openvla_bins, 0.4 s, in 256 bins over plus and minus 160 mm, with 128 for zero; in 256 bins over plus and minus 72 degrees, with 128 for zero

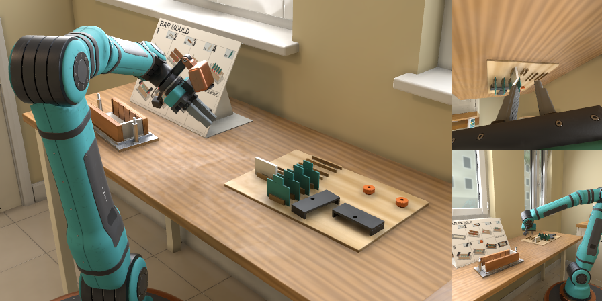R -45 -82 1666, 73 68 9, 28 -42 86, 28. Camera 1561, -3 -90 -43

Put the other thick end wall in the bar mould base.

187 149 94 129 154 141 65
